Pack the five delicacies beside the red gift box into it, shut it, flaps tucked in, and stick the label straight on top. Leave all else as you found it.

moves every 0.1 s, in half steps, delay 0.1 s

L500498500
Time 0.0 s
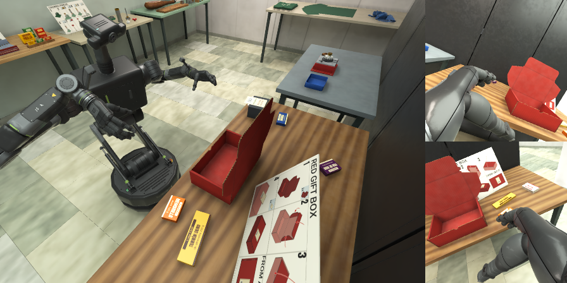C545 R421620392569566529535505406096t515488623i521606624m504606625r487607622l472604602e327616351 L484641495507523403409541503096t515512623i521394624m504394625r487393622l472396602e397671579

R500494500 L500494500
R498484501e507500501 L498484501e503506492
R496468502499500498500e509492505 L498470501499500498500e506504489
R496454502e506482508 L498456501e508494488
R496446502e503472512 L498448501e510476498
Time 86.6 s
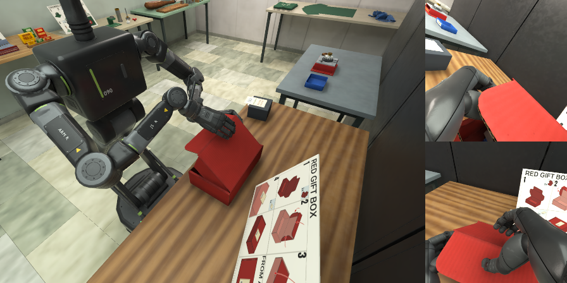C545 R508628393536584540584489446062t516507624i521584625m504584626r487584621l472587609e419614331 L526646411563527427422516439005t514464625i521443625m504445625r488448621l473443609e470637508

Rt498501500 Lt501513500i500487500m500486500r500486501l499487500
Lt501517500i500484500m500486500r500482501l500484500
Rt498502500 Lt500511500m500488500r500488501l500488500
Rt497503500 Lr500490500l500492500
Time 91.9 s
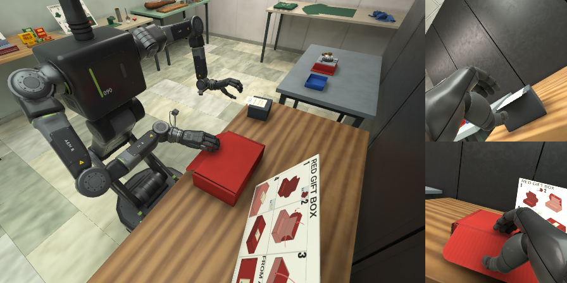C545 R496659400568571519570445455057t516512624i521582625m504585625r488590621l473584609e400639337 L532655495579550464455587521042t515482624i521425625m504425625r488424621l472422609e470582541

hold
Rl499498501
Rt499498500
Ri500501500 Li500499500m500499500r500499500l500499500
R502500495504500505500l499499500 L503498483497502503500t500506500i500493500m500494500r500494500l500493500
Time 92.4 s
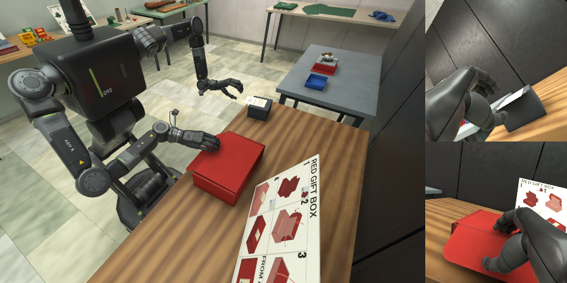C545 R496659400568571519570445455059t516510624i521583625m504586625r488590621l473584609e400639337 L532656495579550464455587521042t515482624i521425625m504425625r488424621l472422609e470582541

R502480495506498508500l499500500e513484490 L504498461493502508500t500509500i500491500m500491500r500491500l500491500
R505458491508498512500r500499500e520474482 L507496429485502516500
R507438490511498515500l500503500e528466480 L508496402480504524500
R508432490514500520500r500496500l500502500e532462483 L509494386474504530500
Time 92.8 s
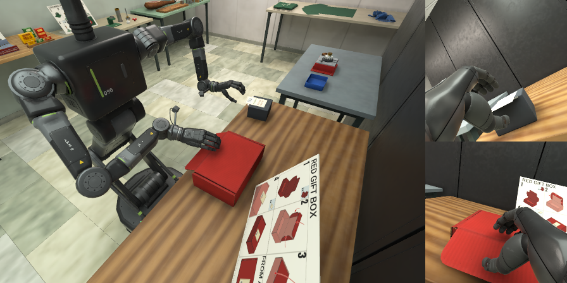C545 R497653400563574522574451453060t515509624i521584625m504584626r488589621l472585609e403635335 L534656484574553459448584515059t515490624i521416625m504416625r487415621l472413609e469584541

R512432488516500526500l500502500e537458485 L508496382472506535500
R517432488517500527500e541454488 L507496380466506540500
R520436486520500528500e542452490 L505496381462508546500
R523438483520500528500r500499500e542450490 L500496381457508550500
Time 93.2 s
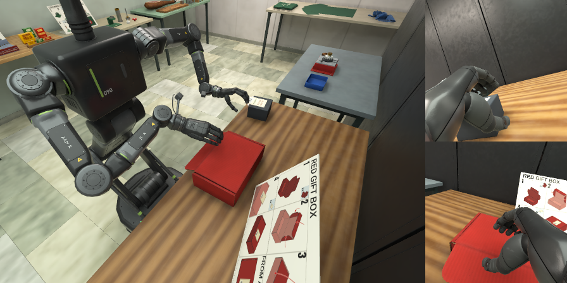C545 R498642398552580529579467449060t515509624i521584625m504584626r487586621l472587609e408629333 L535655464561559447432573502060t515491624i521416625m504416625r487415621l472413609e466592542

R526440479518500529500e541448492 L498496384454508554500
R528442479518498529500e540448495 L494498391451508557500
R532444479518500529500 L493500398450510558500e488580470
R532450479517500527500 L491502409452510557500e485582467
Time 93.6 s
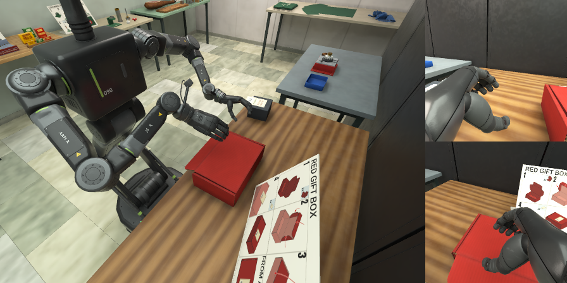C545 R503632395537584539584489447060t515509624i521584625m504584626r487585621l472587609e415620331 L534655442537557427411544489060t515491624i521416625m504416625r488415621l472413609e464606539

R528454480515500524500 L491500418452508555500e484578465
R519466485512500517500 L490498434460506547500e495556469
R509480491 L491498451468506537500e497538475
R500494496 L494500472480504523500e500522485
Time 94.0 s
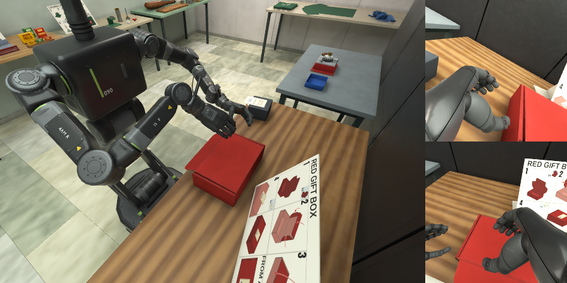C545 R508624392525585547584506446060t515509624i521584625m504584626r487585621l472587609e421612332 L532655427516542411401508486060t515491624i521416625m504416625r488415621l472413609e462620533

L496500486e498510492
L496500495497500503500e499504498
L497498499
hold
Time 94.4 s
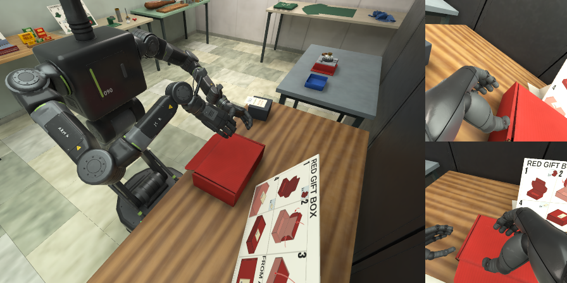C545 R508624392525585547584506446060t515509624i521584625m504584626r487585621l472587609e421612332 L531655425512537408401500487060t515491624i521416625m504416625r488415621l472413609e462623531

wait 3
L496498500
hold
L496496502
hold
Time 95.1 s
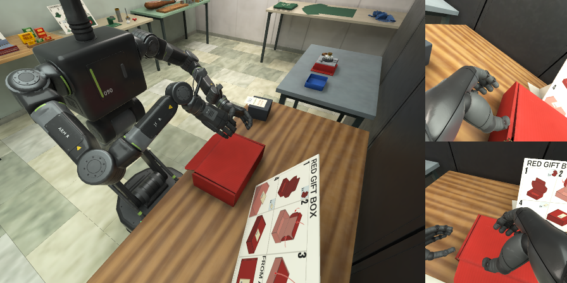C545 R508624392525585547584506446060t515509624i521584625m504584626r487585621l472587609e421612332 L531655425512537408401500487060t515491624i521416625m504416625r488415621l472413609e461623531

hold
hold
R483506482503506492500t500498500i500503500m500503500r500502500l500503500
R463518462505514482500t500492500i500509500m500508500r500508500l500507499
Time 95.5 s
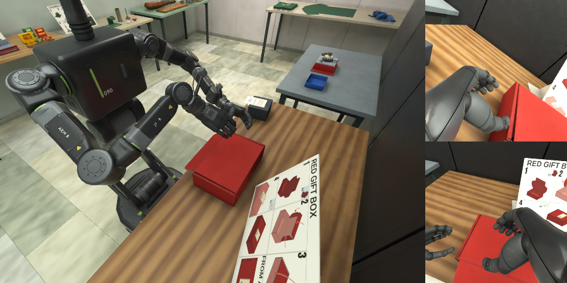C545 R507624392526584547584505445061t515509624i521584625m504585626r487585621l472588609e420612331 L531655425512537408401500487060t515491624i521416625m504416625r488415621l472413609e461623531

R439536433508524470500t500488500i500512500m500512500r500512500l500509497 L497498497
R423546419509530463500l500507497
R415558411511534457500e345584459
R415564411511534457500
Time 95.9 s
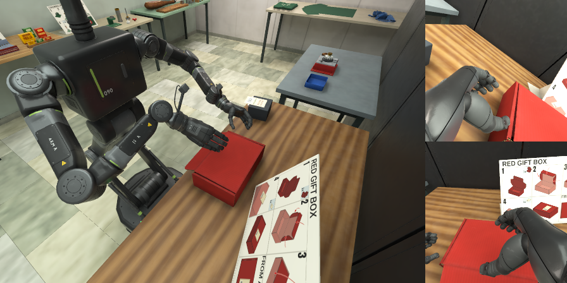C545 R496632378552573545572491431084t515497624i521596625m504596626r487597621l473596607e398626322 L530655425512537408401500487060t515491624i521416625m504416625r488415621l472413609e461623531

R419572414511534457500i500501500
R422580417512532459500
R425588422510532460500e340558534
R428596425509530463500 L497498497
